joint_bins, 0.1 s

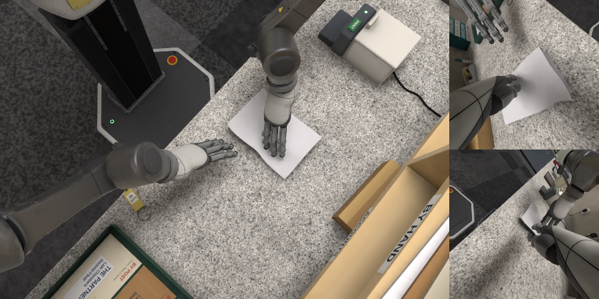R joints 88 63 -135 129 4 -25 49, 474 -185 94, 26 -22 -94, 12 97 -20, 39, tips 30 105 101, 29 155 104, 5 165 110, -19 156 105. L joints 88 40 -125 119 29 -48 47, 540 107 54, 26 49 -83, -30 86 41, 39, tips 30 -105 101, 29 -155 105, 4 -165 110, -19 -156 105. Torso joints 850. Camera 623 -233 953, -15 17 -97, 75 66 -1

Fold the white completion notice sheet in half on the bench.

128 128 128 128 128 128 128 96 128 128 128 128 128 128 128 128 128 128 128 128 129 128 128 130 129 127 128 95 128 128 128 128 128 128 128 128 128 128 128 128 128
